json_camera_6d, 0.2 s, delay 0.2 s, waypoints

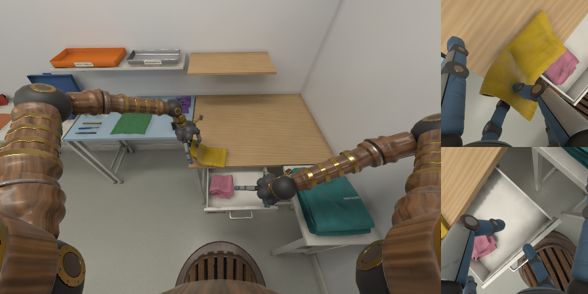R 223 218 835, 1 27 96, -4 96 -27, 57, tips 0 -38 179, 146 0 157, 0 38 179, -144 0 159. L -154 -8 975, 23 61 76, 97 -7 -24, 3, tips 0 8 179, 123 0 175, -1 -14 182, -115 0 177. Base. Head 0 52. Camera 1658, 0 -61 -79
{"right": {"position": [0.223, 0.218, 0.835], "rotation": [0.999, 0.040, -0.023, -0.045, 0.961, -0.274], "gripper": 0.057, "thumb": [0.000, -0.038, 0.179], "index": [0.146, 0.000, 0.157], "middle": [0.000, 0.038, 0.179], "ring": [-0.144, 0.000, 0.159]}, "left": {"position": [-0.154, -0.008, 0.975], "rotation": [0.090, -0.788, 0.608, 0.968, -0.074, -0.239], "gripper": 0.003, "thumb": [0.000, 0.008, 0.179], "index": [0.123, 0.000, 0.175], "middle": [-0.001, -0.014, 0.182], "ring": [-0.115, 0.000, 0.177]}, "base": [0.000, 0.000, 0.000], "head": [-0.001, 0.909]}

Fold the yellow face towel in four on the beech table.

{"right": {"position": [0.224, 0.218, 0.835], "rotation": [0.999, 0.040, -0.023, -0.045, 0.961, -0.274], "gripper": 0.057, "thumb": [0.000, -0.037, 0.179], "index": [0.146, 0.000, 0.157], "middle": [0.000, 0.038, 0.179], "ring": [-0.146, 0.000, 0.158]}, "left": {"position": [-0.114, -0.014, 0.967], "rotation": [0.094, -0.790, 0.605, 0.995, 0.061, -0.074], "gripper": 0.000, "thumb": [0.000, -0.021, 0.158], "index": [0.129, 0.000, 0.170], "middle": [0.000, 0.033, 0.145], "ring": [-0.116, 0.000, 0.177]}, "base": [0.000, 0.000, 0.000], "head": [0.000, 0.909]}
